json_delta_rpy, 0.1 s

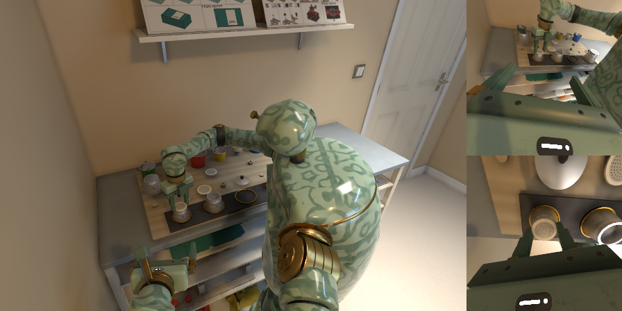R 473 -133 944, 0 0 -100, -68 -73 0, 47. L 401 181 1090, 16 -94 -32, -98 -17 2, 110. Base. Camera 202 594 1637, 8 -84 -53, -100 -10 0

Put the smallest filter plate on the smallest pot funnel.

{"right": {"grip": 0.58}}
